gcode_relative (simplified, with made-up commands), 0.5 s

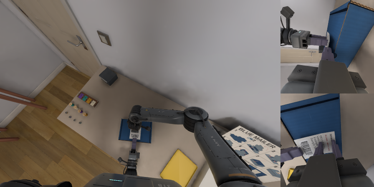R 267 42 960, -1 0 -100, 100 0 -1, 30. L 170 43 963, 98 0 -18, -18 0 -98, 0. Base. Head 5 69. Camera 216 5 1799, 36 3 -93, 9 -100 0

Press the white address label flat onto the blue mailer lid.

T1 G91 G1 X0.0 Y0.0 Z0.0 A0.0 B0.0 C0.0 S30.2
T2 G91 G1 X-0.1 Y0.2 Z-0.7 A0.1 B0.1 C0.0 S12.3
